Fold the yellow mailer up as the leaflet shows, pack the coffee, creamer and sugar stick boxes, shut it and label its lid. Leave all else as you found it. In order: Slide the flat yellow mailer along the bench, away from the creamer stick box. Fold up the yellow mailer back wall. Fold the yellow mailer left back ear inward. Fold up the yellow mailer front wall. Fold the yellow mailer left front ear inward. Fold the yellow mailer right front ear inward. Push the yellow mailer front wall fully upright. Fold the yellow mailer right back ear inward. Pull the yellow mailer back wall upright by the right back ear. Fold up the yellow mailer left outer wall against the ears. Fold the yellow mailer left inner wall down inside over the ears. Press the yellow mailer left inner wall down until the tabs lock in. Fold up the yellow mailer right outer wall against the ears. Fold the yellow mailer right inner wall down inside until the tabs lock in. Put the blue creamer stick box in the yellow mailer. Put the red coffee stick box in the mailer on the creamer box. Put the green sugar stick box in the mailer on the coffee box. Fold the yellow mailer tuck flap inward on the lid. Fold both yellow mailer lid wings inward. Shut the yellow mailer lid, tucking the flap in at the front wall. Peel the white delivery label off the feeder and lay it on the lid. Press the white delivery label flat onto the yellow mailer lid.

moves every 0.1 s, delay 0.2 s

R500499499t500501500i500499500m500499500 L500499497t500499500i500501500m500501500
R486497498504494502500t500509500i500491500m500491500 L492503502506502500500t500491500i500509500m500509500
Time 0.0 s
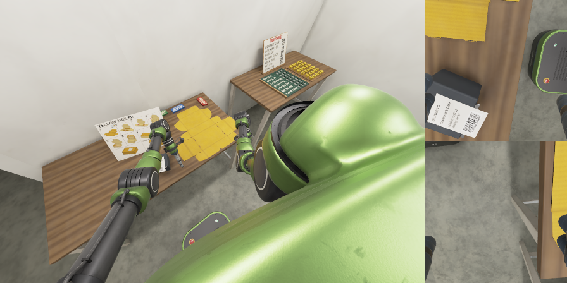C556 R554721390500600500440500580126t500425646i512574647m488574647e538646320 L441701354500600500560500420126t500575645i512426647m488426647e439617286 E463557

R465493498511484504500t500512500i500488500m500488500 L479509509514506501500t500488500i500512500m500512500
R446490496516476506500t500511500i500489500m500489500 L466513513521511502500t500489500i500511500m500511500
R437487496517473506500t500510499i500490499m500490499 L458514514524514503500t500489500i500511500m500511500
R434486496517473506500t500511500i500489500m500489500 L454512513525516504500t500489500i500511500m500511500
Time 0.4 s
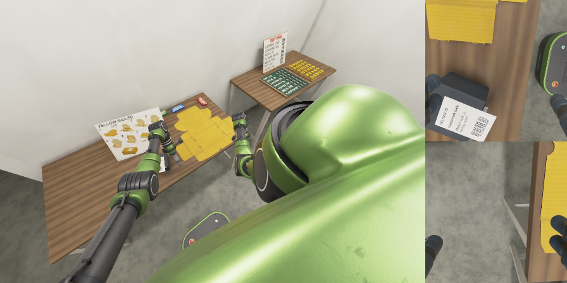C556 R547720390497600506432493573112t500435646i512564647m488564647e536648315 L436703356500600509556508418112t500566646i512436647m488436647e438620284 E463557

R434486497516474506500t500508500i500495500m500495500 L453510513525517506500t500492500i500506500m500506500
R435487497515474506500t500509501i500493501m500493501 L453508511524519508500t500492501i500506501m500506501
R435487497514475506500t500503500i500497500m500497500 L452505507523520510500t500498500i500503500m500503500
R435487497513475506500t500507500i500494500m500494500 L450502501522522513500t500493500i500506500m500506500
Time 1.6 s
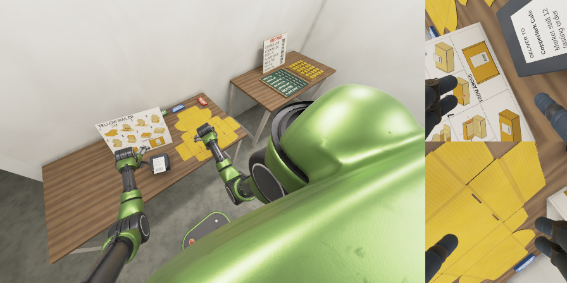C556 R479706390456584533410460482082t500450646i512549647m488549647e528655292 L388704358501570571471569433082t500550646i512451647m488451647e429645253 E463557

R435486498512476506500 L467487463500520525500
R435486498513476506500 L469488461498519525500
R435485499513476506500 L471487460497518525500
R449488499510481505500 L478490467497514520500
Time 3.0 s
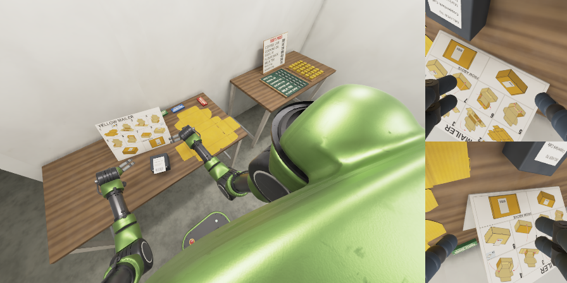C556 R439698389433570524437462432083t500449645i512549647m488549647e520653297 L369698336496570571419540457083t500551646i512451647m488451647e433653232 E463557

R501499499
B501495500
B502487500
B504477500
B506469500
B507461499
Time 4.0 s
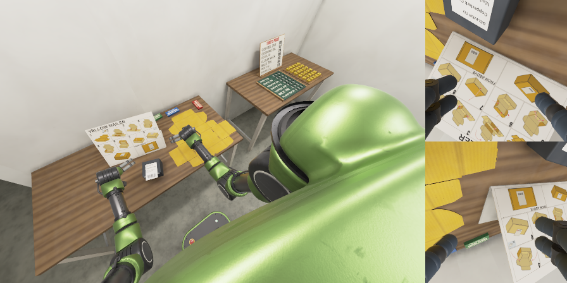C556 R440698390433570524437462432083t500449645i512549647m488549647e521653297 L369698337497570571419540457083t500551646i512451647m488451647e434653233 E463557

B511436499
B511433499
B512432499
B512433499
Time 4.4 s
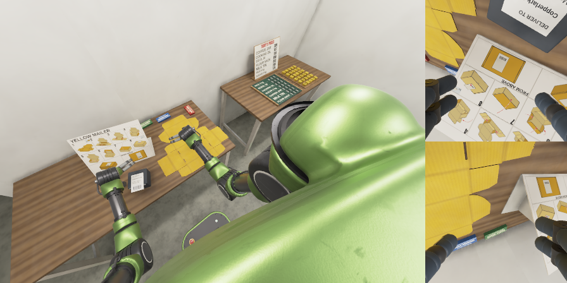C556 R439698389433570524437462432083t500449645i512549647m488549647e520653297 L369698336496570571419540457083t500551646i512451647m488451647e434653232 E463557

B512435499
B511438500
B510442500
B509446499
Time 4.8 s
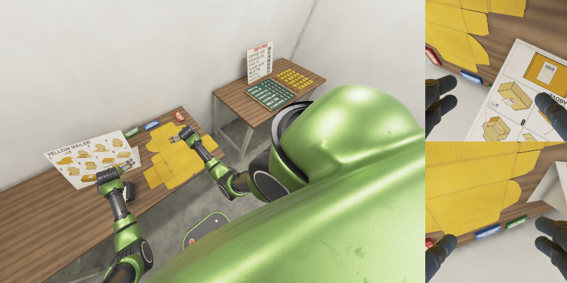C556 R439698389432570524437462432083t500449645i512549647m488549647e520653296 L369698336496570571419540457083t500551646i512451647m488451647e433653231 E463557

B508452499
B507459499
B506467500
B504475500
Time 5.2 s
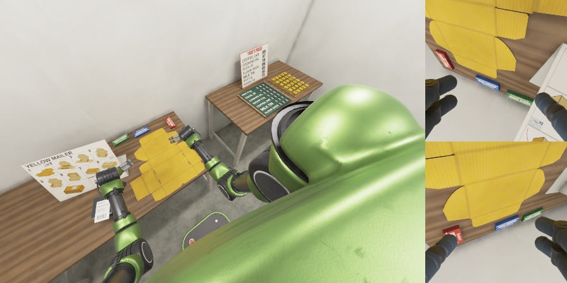C556 R439698389432570524437462432083t500449645i512549647m488549647e520653296 L369697336496570571419540457083t500551646i512451647m488451647e433653231 E463557

B503484500
B501493500
R499498497
hold
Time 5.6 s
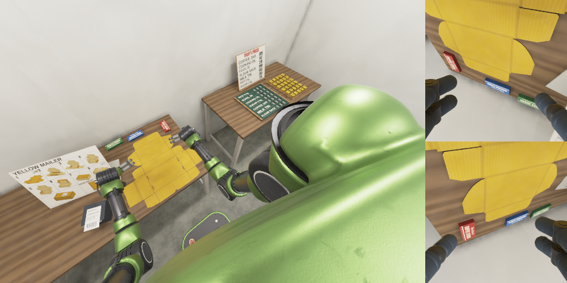C556 R439698388432570524437462432083t500449645i512549647m488549647e519653295 L368697335496570571419540456083t500551646i512451647m488451647e432653231 E463557

hold
hold
hold
hold
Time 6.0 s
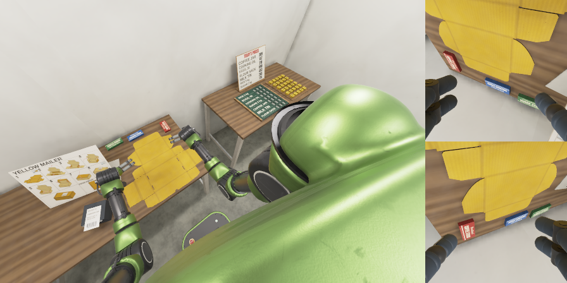C556 R439698389433570524437462432083t500449645i512549647m488549647e521653297 L369698336496570571419540457083t500551646i512451647m488451647e434653233 E463557

R501503499e499503501 L501503499e499503501
R500510498e499511501 L500510498e499511501
R500520498e499519501 L500520498e499519501
R500527499e499524501 L500528499e499524501
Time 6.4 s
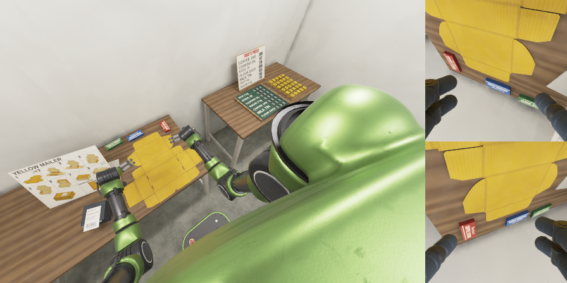C556 R439698389432570524437462432083t500449645i512549647m488549647e520653296 L369698336496570571419540457083t500551646i512451647m488451647e433653232 E463557

R501530500e499525501 L500530500e499525501
R501528500e499525501 L501527500e499525501
R501524499e499525501 L501523499e499525501
R501517499e499525501 L501517499e499525501
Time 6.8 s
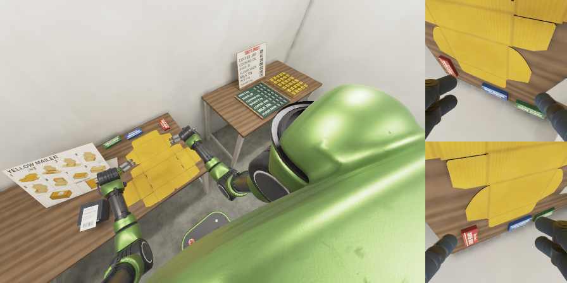C556 R439699389433570524437462432083t500449645i512549647m488549647e520653297 L369699336496570571419540457083t500551646i512451647m488451647e434653232 E463557

hold
R500503499
hold
L501501499
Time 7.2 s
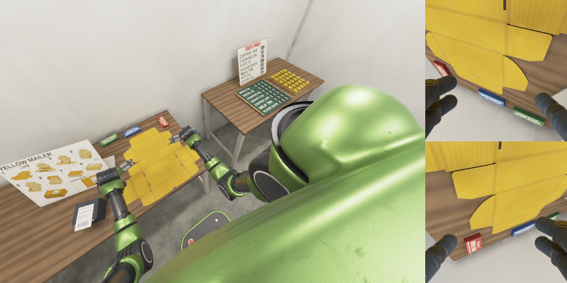C556 R439698389433570524437462432083t500449645i512549647m488549647e520653296 L369698336496570571419540457083t500551646i512451647m488451647e433653232 E463557

hold
hold
hold
R501499499 E512503
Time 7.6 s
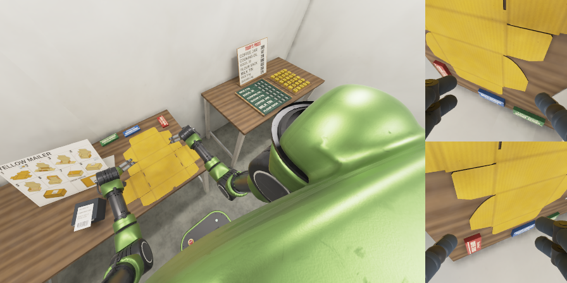C556 R439698389433570524437462432083t500449645i512549647m488549647e520653296 L369698336496570571419540457083t500551646i512451647m488451647e433653232 E463557

E538510
E571518
E599525
E611528
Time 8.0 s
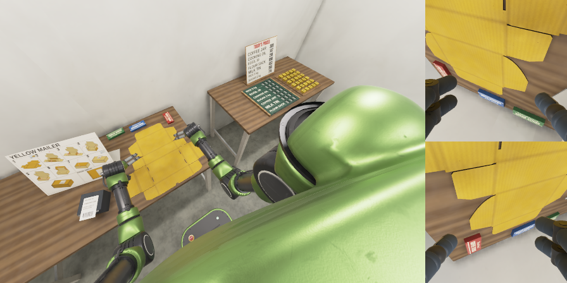C557 R452698394435570529432462438083t500449645i512549647m488549647e525653295 L378697347502570571416540464083t500551646i512451647m488451647e433653238 E468558

L500499499 E604526
E578520
hold
hold
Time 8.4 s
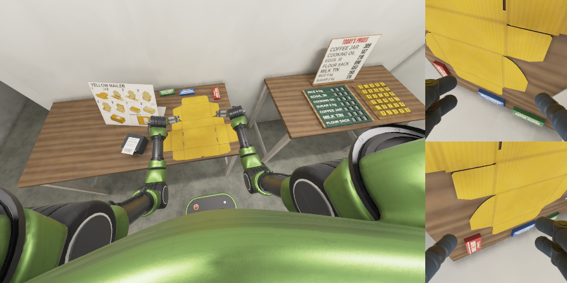C564 R526696400454570555411462473083t500449645i512549647m488549647e549651279 L438696390533570563408540504083t500551646i512451647m488451647e441651268 E494564

hold
hold
hold
hold
hold
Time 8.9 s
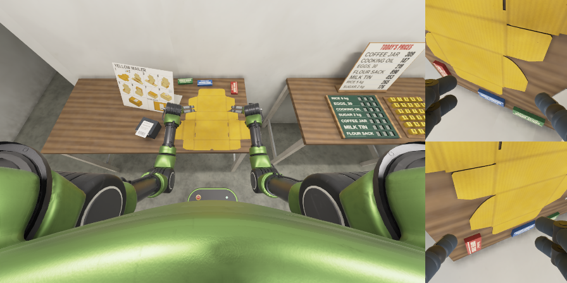C566 R543696397460570559409462483083t500449645i512549647m488549647e553651274 L455695396540570559409540513083t500551646i512451647m488451647e445651274 E500566

R497519498499501501500 L497519498
R494538497498502501500 L494539498499500501500
R493550496497502501500 L493551497
R494548496 L495549496
R496538496 L497539496
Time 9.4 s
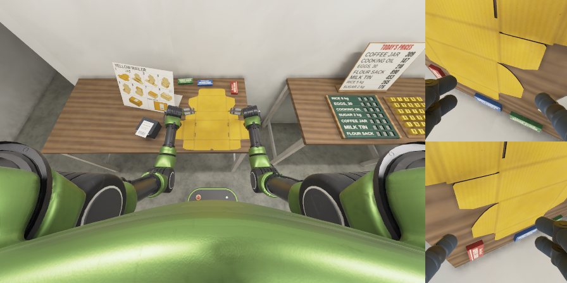C566 R542703397460570559409461485083t500449645i512549647m488549647e553651275 L454703396539571559409540513083t500551646i512450647m488450647e445651274 E500566

R498529495 L499529495
R500519496 L499520496
R500514497 L500515497
R500508499 L500509498
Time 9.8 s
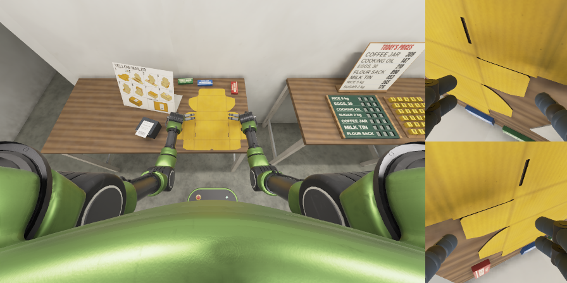C566 R541717395460571558409461486083t500449645i512549647m488549647e552650276 L453717395539571559409539513083t500551646i512450647m488450647e445650275 E500566

L500504499
hold
Rt500499500
Lt500502500
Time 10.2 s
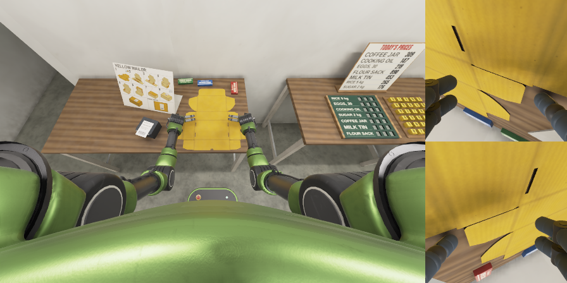C565 R541719396461571558409461486082t500450645i512549647m488549647e552650278 L453719396538571559409539513082t500550645i512450647m488450647e445650277 E500566

hold
R499501496t500498501 L500502495t500503500
R498500490499500501500 L500500490
R498499483t500497501 L499500483t500503500
R499499478498500501500t500498500 L499500478498500499500t500504500
R500500474 L500500474497500499500
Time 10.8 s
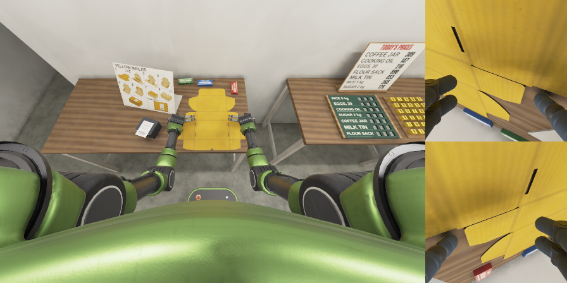C566 R541719395461571559409462486083t500450646i512549647m488549647e552650276 L453719394538571559409538513082t500550645i512450647m488450647e445651275 E500566

R501500471497500501500t500498499 L501500470
R501500468497499500500 L501500467497501499500
R502500466497499500500 L501500465497501499500
R501500465497499500500 L501501465496500500500
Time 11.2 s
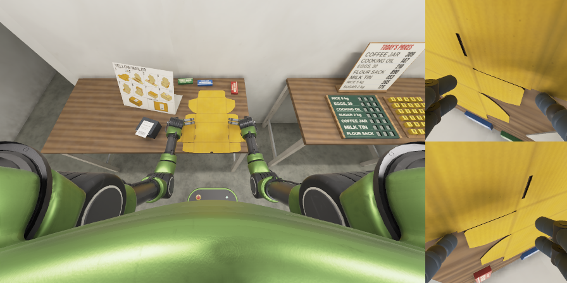C566 R540719387461572557409461486083t500449646i512549647m488549647e553652269 L453719387539572558409539513084t500552646i512450647m488450647e444652268 E500566

R501500465497500501500 L501501465496500500500
R501500466497500501500 L501501465
R501500466497499500500 L501501464497501499500t500501500
R501500470497499500500 L501501468497500499500
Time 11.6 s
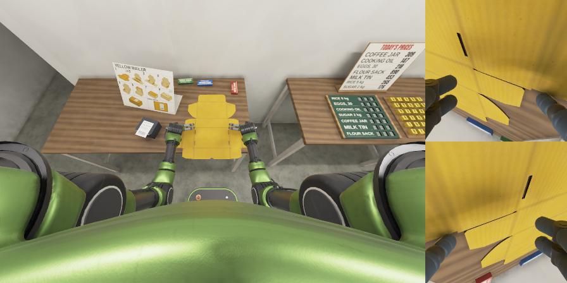C565 R541718376460574554409461487084t500448645i512549647m488549647e553654259 L453718376539574555409539512084t500552646i512450647m488450647e444654258 E500566

R501500477 L501501475497500499500
R500500483t500500499 L501501482
R500500487t500500499 L501501486
R500500490499500500500t500501500 L500501490
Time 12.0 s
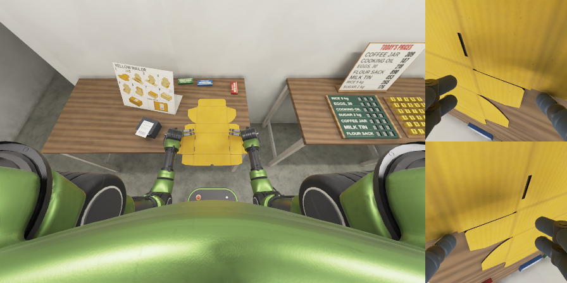C565 R541718366460575552409460487084t500448645i512549647m488549647e554654250 L453718366539575553409539511084t500552646i512450647m488450647e444654249 E500566

Rt500500501 L500501493t500500499
hold
hold
hold
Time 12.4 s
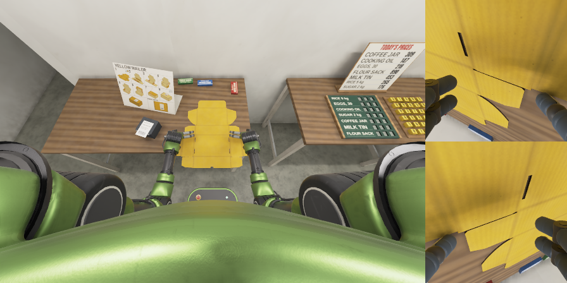C565 R541719363460576551409460487084t500449645i512549647m488549647e554654247 L453718362539576553409539511084t500552645i512450647m488450647e444654246 E500566

Lt500500501
R499498498 L500498499499500499500t500504501i500497500m500497500
R495489492499500502500 L500488502498501498500
R489480483498499504500 L498479508497502496500t500505501i500497500m500497500
R481479470496497507500t500501500 L496477516494504491500t500502500
